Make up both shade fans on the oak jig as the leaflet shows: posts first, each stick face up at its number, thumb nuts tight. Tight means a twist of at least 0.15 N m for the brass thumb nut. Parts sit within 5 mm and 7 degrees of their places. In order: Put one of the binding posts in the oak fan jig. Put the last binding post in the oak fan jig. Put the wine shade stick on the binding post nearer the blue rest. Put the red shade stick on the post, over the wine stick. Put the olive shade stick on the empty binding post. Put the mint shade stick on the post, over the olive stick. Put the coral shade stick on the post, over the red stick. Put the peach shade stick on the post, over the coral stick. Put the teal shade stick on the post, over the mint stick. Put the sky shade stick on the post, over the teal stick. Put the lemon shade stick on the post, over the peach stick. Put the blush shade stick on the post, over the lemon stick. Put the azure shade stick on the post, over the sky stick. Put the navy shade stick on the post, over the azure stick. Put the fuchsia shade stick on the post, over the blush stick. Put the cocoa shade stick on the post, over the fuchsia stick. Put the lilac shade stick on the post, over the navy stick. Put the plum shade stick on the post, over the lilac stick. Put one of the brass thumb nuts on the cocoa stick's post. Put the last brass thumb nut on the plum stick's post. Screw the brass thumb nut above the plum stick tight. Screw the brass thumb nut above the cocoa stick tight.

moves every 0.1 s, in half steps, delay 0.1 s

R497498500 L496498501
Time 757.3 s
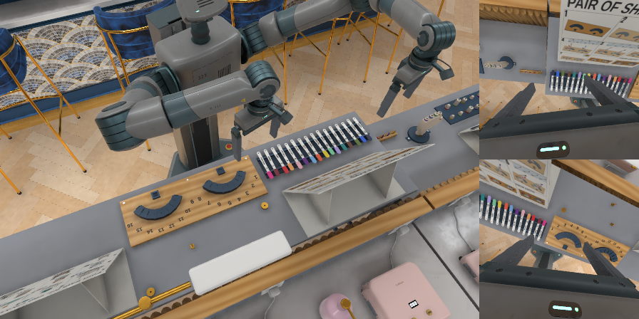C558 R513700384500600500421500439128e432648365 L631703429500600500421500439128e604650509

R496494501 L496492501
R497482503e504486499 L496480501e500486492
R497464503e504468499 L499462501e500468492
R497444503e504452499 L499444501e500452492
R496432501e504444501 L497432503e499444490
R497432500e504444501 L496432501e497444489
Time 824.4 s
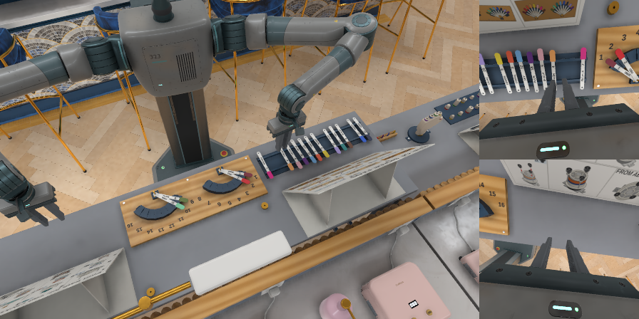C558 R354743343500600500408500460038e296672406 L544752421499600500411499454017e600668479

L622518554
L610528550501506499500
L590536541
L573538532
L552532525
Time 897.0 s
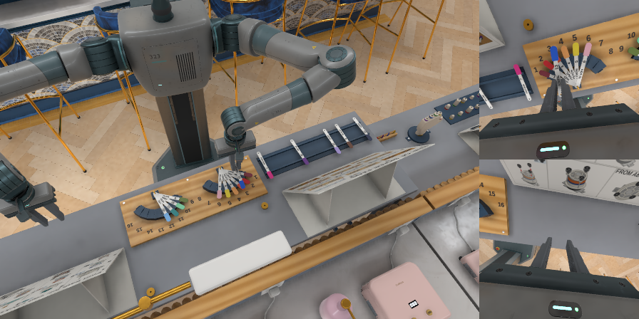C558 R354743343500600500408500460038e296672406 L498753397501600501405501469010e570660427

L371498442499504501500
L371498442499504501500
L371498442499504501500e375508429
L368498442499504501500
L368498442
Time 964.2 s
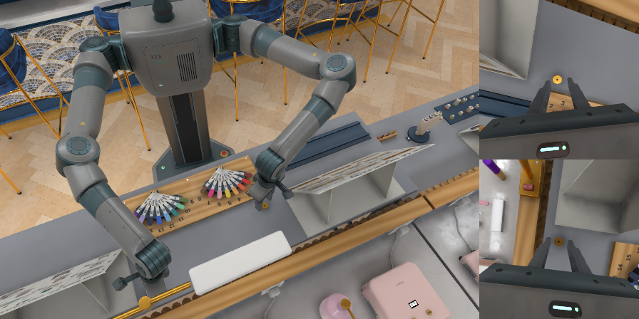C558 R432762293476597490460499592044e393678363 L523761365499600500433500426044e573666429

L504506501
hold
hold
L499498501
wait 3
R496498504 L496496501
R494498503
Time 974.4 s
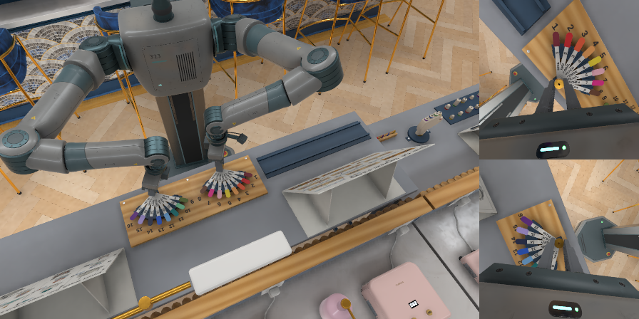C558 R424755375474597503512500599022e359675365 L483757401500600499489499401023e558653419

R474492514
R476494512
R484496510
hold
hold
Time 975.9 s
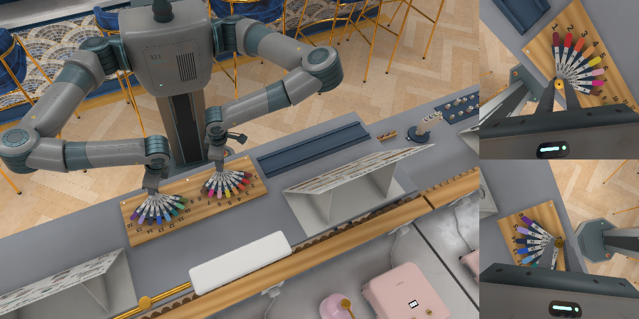C558 R424754375474596502509500600022e359674366 L483757401500600499489499401023e558653420

R500508503
hold
hold
hold
hold
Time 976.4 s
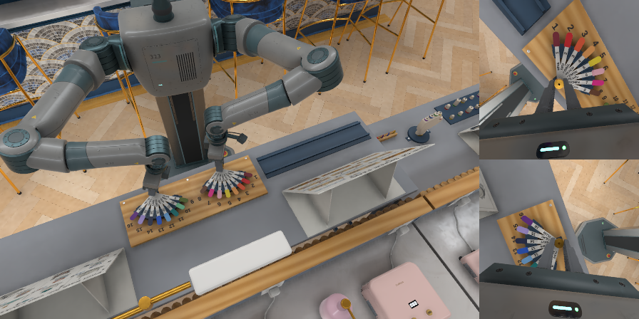C558 R424755375474596502509501600022e360674365 L483757401500600499489499401023e558653420

R497502503
R497496503
R489492506
R479492510
R474492514
R476494512
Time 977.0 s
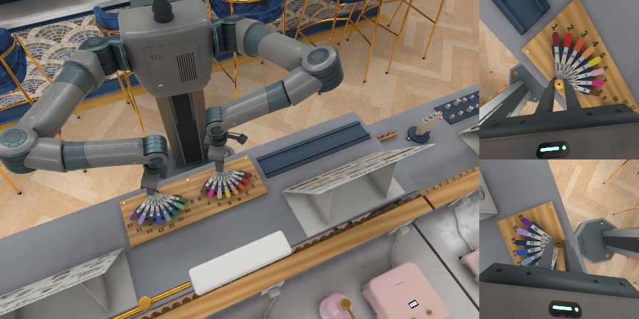C558 R422754376474596502509500600022e358674366 L483757401500600499489500401023e558653420

R484496510
hold
hold
hold
hold
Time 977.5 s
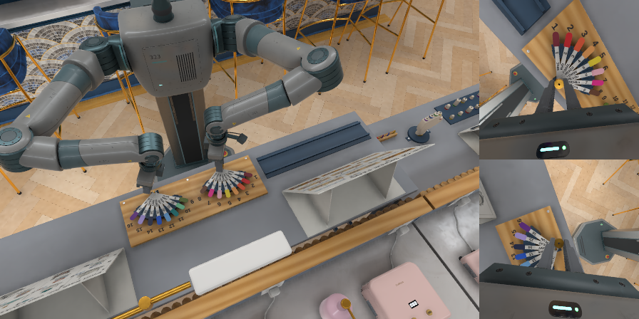C558 R420754377474596502509500600022e355674367 L483757401500600499489499401023e558653420

R510498499500498500500
R520498495
R526500492
R526502492500498500500
hold
R508504500
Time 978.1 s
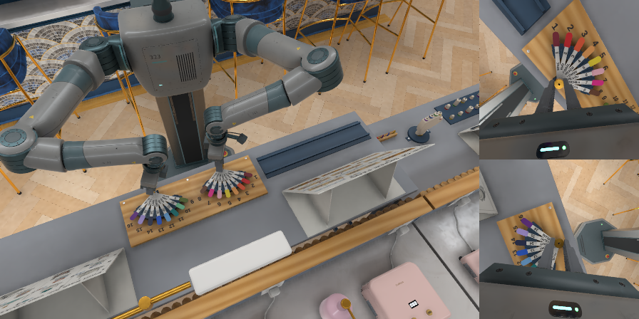C558 R423754376474596502508500600022e358674366 L483757401500600499489499401023e558653420

R501508501
R500510503
hold
hold
R500500503
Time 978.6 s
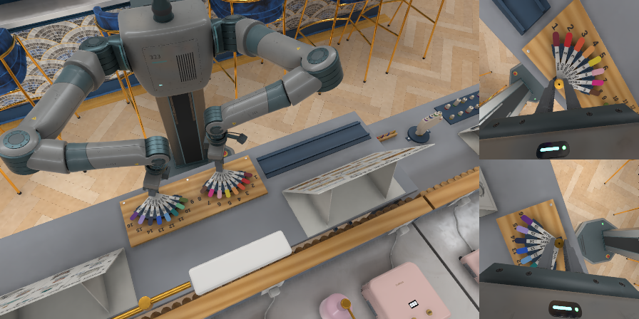C558 R424756375474596502508500600022e359675365 L483757401500600499489499401023e558653420

hold
hold
R500502503 L500502503
R500504503 L500504503
R500506503 L500506503
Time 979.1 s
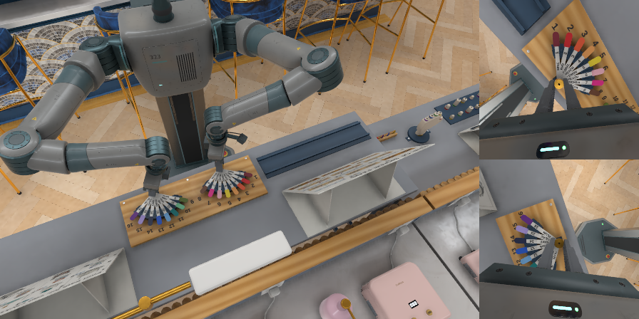C558 R424756375474596502508500600022e359676365 L483757401500600499489499401023e558653420

R500504500500500500510 L500504503500502500500
R499502501500500500508 L500502503500508500500
R499500501500500497500 L500502503500520500500
R501498501499500490500 L500502503500558500500
R501498501497500480500 L500502503500598500500e501508499
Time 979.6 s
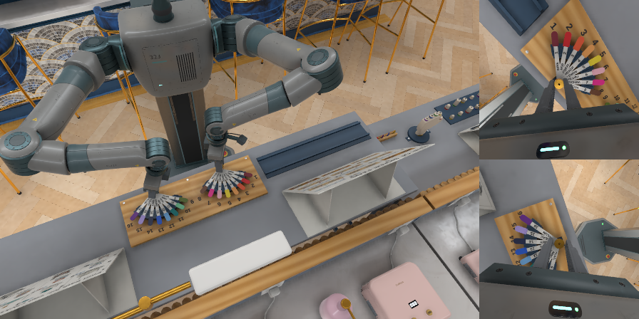C558 R424757375474597502508500600032e359676365 L483758401500600499485499401023e558654419

R503500503498500475500 L500502503501630499500
R501502501496500470500 L500502503500644497500
R501502501498500469500e428514523 L500502503500648497500e501512496
R501500501498500469487 L501502501500648500500
R501500501 L501502501500650500500
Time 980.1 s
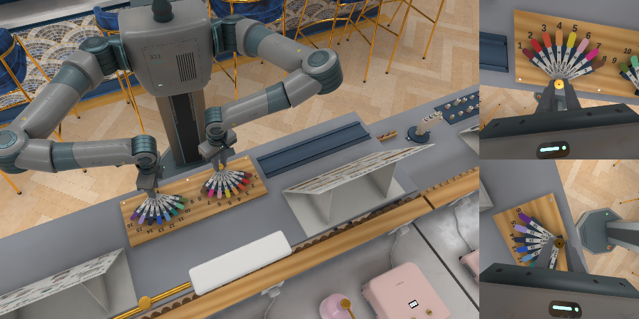C558 R425757375490600500508500600031e348678368 L483758401501600499418500443023e558656419

L501502501500650500500e506512500
L501502501501650499500
R503502503500504497495 L501502501501650499500
R503502503500526497500 L501502501501650499500e504510499
R503502503499556499500 L500502503500650500500
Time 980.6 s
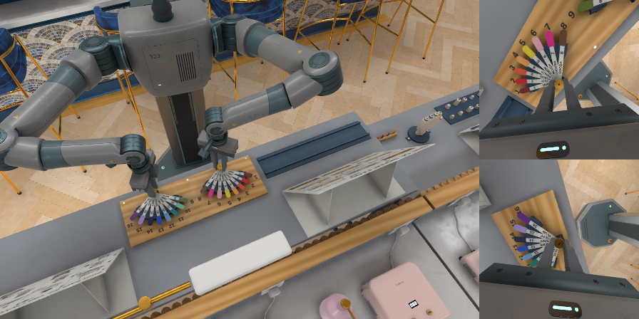C558 R425757375499600500508500600023e341679370 L483758401501600500410501543023e559657419

R503502503500592500500 L500502503500648500500
R503502503500620500500 L500502503500648500500e501510499
R503502503500638500500 L500502503500650500500
R503502503499646499500e504502499 L500502503500650500500
R503502503499648499500 L500502503501650499500
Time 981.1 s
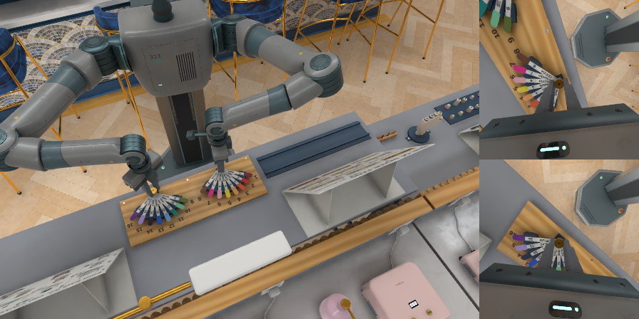C558 R425757375500600500564500577023e341680370 L483758401500600499491501600023e560659419

R503502503499650499500 L500502503501650499500
R503502503500650500500e504502499 L500502503501650499500
R501502501500650500500 L500502503501648499500e503512500
R503502500500650500500 L500502503500648500500
R503502500499650501500 L500502503500648500500e504506501
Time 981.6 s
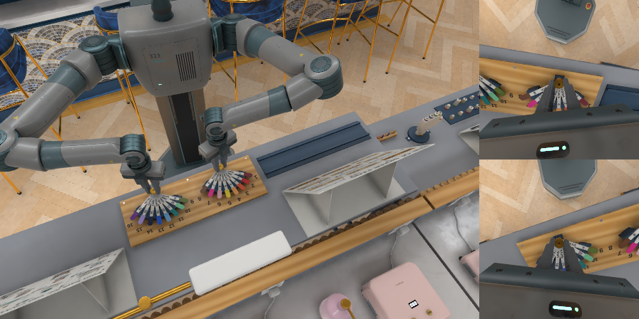C558 R425757375500600500599500484022e341680370 L483758400501600499582500557023e560660419

R503502500499650501500 L500502503501650499500
R503502500499650501500 L500502503501650499500
R503502500500648500500e501502499 L500502503501650499500e501508499
R500502500500648500500 L501502504501642499500
R500502500500650500500 L501502504500610500500
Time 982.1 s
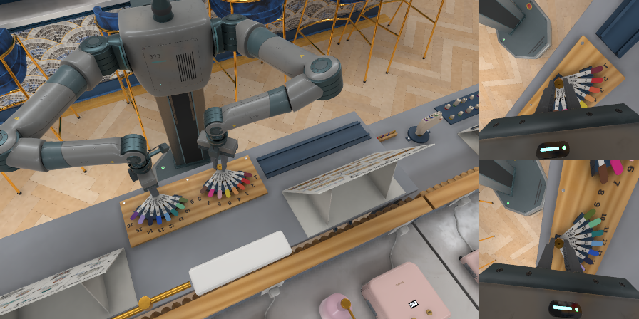C558 R425757375500600500545500411022e342681370 L483758400501600499595499468023e561661419

R500502500499650501500 L501502504500570500500
R500502500499650501500e501504499 L501502504500536500500
R500502500499650501500
R500502500500650500500
R500502500500650500500e504502499
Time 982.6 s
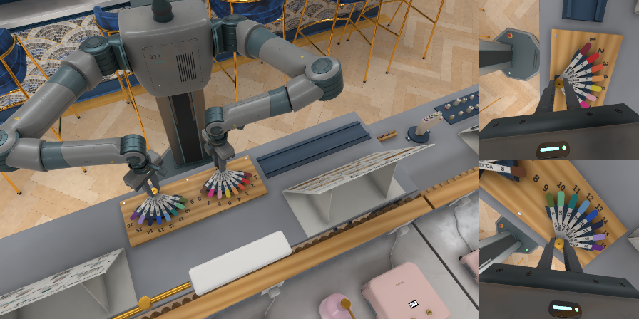C558 R425757375500600500437500422022e341681370 L483758401500600499559499419023e561662419

R499502501500650500500
R499502501500650500500
R499502501500648500500
R500502503500646500500e500502500
R500502503500630500500
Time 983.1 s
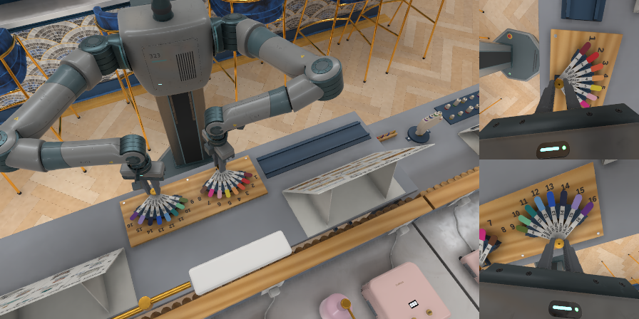C558 R425758375500600500400500505022e341682370 L483758401500600499558499419023e561662419

R500502503500606500500
R500502503500570500500
hold
hold
hold
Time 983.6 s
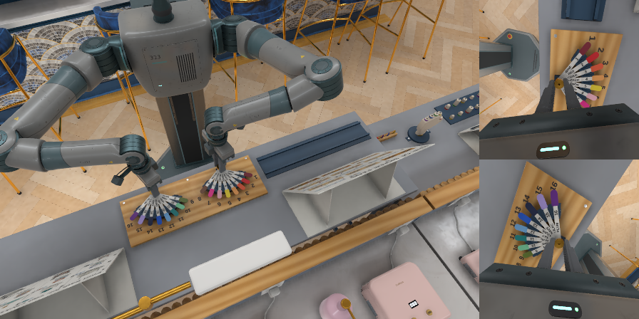C558 R425758375500600500433500574022e341681371 L483758401500600499558499419023e561662419

hold
hold
R501502501500500500510 L501502501501500499510
R501502501500500500508 L501502501501500499508
hold
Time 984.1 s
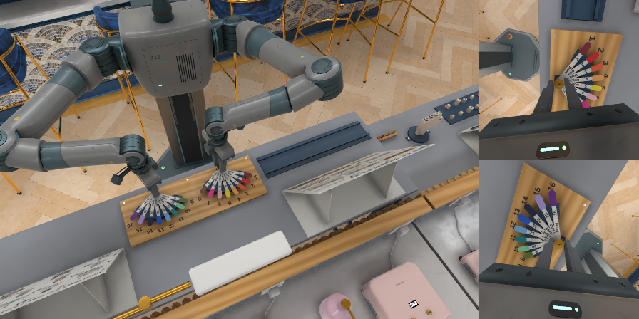C558 R425758375500600500434500575027e341682371 L483758401500600499558499419027e561662419

L500496503
R501498504500484500500 L500496503500484500500
R501498504500458500500 L501498504499458501500e500496500
R501498504500424500500 L500498503499424501500
R500498503500392500500 L500498503499392501500
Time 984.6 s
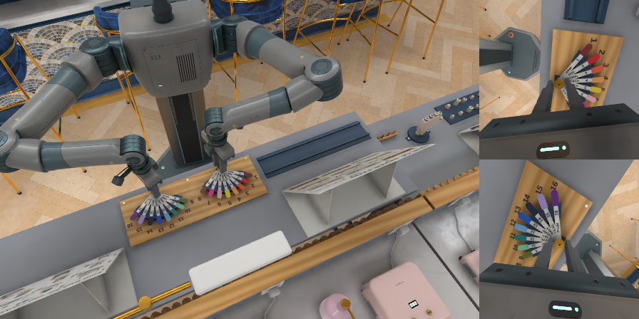C558 R425758375500600500431500572030e341682371 L483758401501600499561499421031e561662419

R500498503499370501500 L500500503499370501500e500494500
R500498503499358501500 L500500503500358500500
R501498501500354500500e504496499 L500498503500354500500
R500498503500352500500 L500498503500352500500
R500498503500352500500 L501498501499352501500e501496501
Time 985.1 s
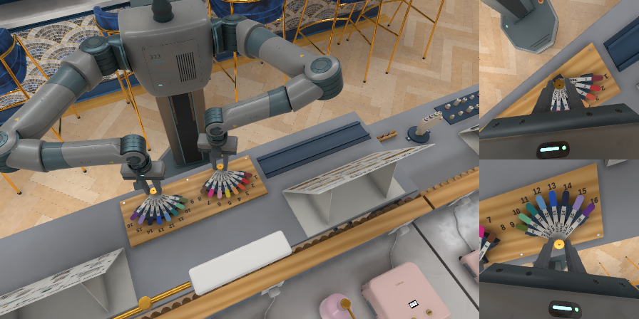C558 R425758375500600500400500490030e341682370 L483758401501600499600499499031e560661419

R500498503500352500500 L501498501499352501500
R500498503499352501500 L501498501499352501500
R500498503499352501500e504498499 L500500503499352501500e496498499
R501498501499352501500 L500500503500352500500
R501498501500352500500 L500498503500352500500e496492499
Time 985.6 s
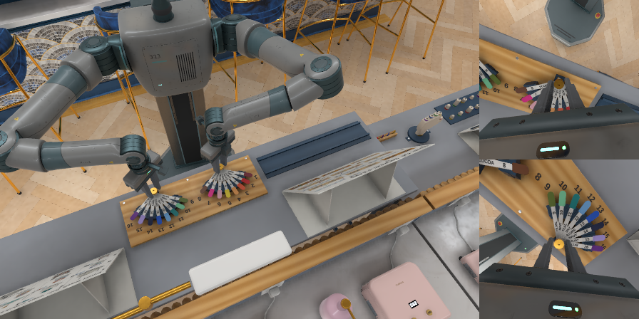C558 R425758375500600500458500409030e341681370 L483758401500600499551501586031e560660419

R500498503500352500500 L500498503500352500500
R500498503500352500500 L500498503499352501500e497492500
R500498503500352500500 L500498503499352501500
R500498503500352500500e507496499 L500498503499352501500
R500498503500352500500 L500498503499352501500
